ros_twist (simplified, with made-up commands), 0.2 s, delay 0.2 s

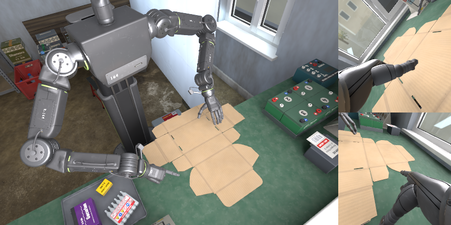R 436 -106 806, -31 22 -92, 82 55 -15, 81, tips 15 -24 97, 23 120 83, 5 34 54, -8 32 49, -17 28 49. L 376 275 817, 13 5 -99, -93 35 -10, 41, tips 79 -35 77, 18 -88 105, 4 -89 105, -11 -90 102, -24 -88 86. Base. Camera 787 -253 1616, -55 36 -75, 62 78 -8

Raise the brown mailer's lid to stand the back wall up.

right_twist: {linear: {x: 0.001, y: 0.021, z: -0.031}, angular: {x: 0.07, y: 0.07, z: -0.04}}
right_gripper: {position: 0.080}
right_thumb: {thumb_x: 0.000, thumb_y: 0.000, thumb_z: 0.000}
right_index: {index_x: 0.000, index_y: 0.000, index_z: 0.000}
right_middle: {middle_x: 0.000, middle_y: 0.000, middle_z: 0.000}
right_ring: {ring_x: 0.000, ring_y: 0.000, ring_z: 0.000}
right_little: {little_x: 0.000, little_y: 0.000, little_z: 0.000}
left_twist: {linear: {x: -0.056, y: -0.114, z: -0.062}, angular: {x: -0.34, y: -0.52, z: -0.11}}
left_gripper: {position: 0.041}
left_thumb: {thumb_x: 0.000, thumb_y: 0.000, thumb_z: 0.000}
left_index: {index_x: 0.000, index_y: 0.000, index_z: 0.000}
left_middle: {middle_x: 0.000, middle_y: 0.000, middle_z: 0.000}
left_ring: {ring_x: 0.000, ring_y: 0.000, ring_z: 0.000}
left_little: {little_x: 0.000, little_y: 0.000, little_z: 0.000}
cmd_vel: {linear: {x: 0.000, y: 0.000}, angular: {z: 0.00}}
